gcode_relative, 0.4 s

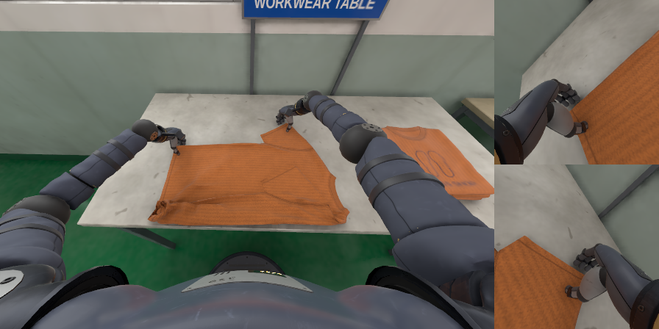R 761 -184 15, -1 -1 -100, 84 54 -1, 47, tips 15 15 124, 21 77 125, 4 77 125, -13 78 122, -28 80 109. L 616 305 15, -2 0 -100, -99 11 2, 47, tips 15 -15 125, 21 -78 125, 4 -78 125, -12 -79 122, -27 -81 109. Base. Head 0 55. Camera 122 0 587, 57 0 -82, 0 -100 0

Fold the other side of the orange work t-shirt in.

T1 G91 G1 X-0.7 Y-0.4 Z0.3 A0.0 B0.0 C0.0 S43.9
T1 M100 (thumb) -0.6 3.0 0.0
T1 M100 (index) 0.0 -2.5 0.0
T1 M100 (middle) 0.0 -2.4 0.0
T1 M100 (ring) -0.1 -2.9 -0.1
T1 M100 (little) 0.0 -2.0 0.0
T2 G91 G1 X-0.9 Y0.1 Z-0.2 A0.0 B0.0 C0.0 S44.1
T2 M100 (thumb) -0.1 -2.9 0.0
T2 M100 (index) 0.0 2.5 0.0
T2 M100 (middle) 0.4 3.0 -0.4
T2 M100 (ring) 0.0 2.5 0.0
T2 M100 (little) 0.0 2.4 0.0
